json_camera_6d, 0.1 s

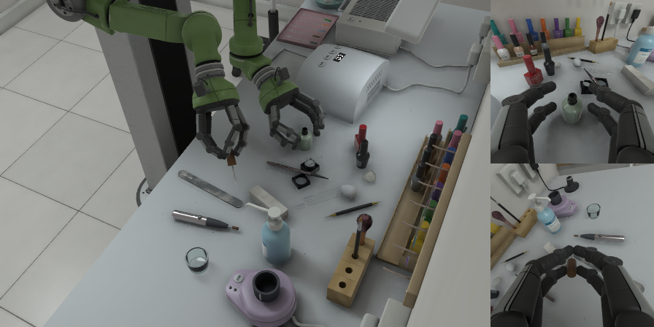R -39 -25 1053, 20 98 -4, -94 21 27, 0, tips 19 -4 146, 18 9 146, -18 13 147, -18 -15 147. L 137 -66 1161, 54 80 -26, -83 45 -32, 49, tips 19 32 147, 18 -33 146, -18 -33 146, -18 33 146. Camera 1619, -8 -67 -74
{"right": {"position": [-0.039, -0.025, 1.053], "rotation": [-0.270, 0.022, -0.963, -0.941, 0.206, 0.268], "gripper": 0.000, "thumb": [0.019, -0.004, 0.146], "index": [0.018, 0.009, 0.146], "middle": [-0.018, 0.013, 0.147], "ring": [-0.018, -0.015, 0.147]}, "left": {"position": [0.137, -0.066, 1.161], "rotation": [0.139, -0.387, -0.911, -0.832, 0.453, -0.320], "gripper": 0.049, "thumb": [0.019, 0.032, 0.147], "index": [0.018, -0.033, 0.146], "middle": [-0.018, -0.033, 0.146], "ring": [-0.018, 0.033, 0.146]}}

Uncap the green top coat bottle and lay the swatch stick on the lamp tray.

{"right": {"position": [-0.039, -0.025, 1.053], "rotation": [-0.270, 0.022, -0.963, -0.941, 0.206, 0.268], "gripper": 0.000, "thumb": [0.019, -0.002, 0.144], "index": [0.018, 0.005, 0.145], "middle": [-0.018, 0.007, 0.145], "ring": [-0.018, -0.010, 0.145]}, "left": {"position": [0.138, -0.068, 1.158], "rotation": [0.192, -0.308, -0.932, -0.837, 0.444, -0.319], "gripper": 0.049, "thumb": [0.019, 0.033, 0.146], "index": [0.018, -0.033, 0.146], "middle": [-0.018, -0.033, 0.146], "ring": [-0.018, 0.034, 0.146]}}
